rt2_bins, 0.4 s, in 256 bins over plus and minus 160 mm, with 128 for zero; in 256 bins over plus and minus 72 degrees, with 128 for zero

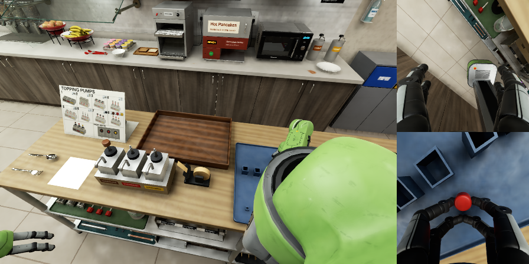R 288 -724 21, 0 1 -100, 97 26 0, 24, tips 18 -20 146, 18 21 146, -18 5 140, -18 -6 141. L 469 317 190, 0 0 -100, 0 -100 0, 126, tips 18 74 147, 18 -74 147, -18 -74 147, -18 74 147. Base. Head -35 45. Camera 100 -49 797, 58 -40 -71, -57 -82 0

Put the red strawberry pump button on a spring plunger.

0 128 128 187 128 128 128 235 128 123 131 128 134 132 128 134 132 128 122 131 128 128 128 128 128 128 0 128 128 128 128 128 128 128 128 128 128 128 128 128 128 128 128 128
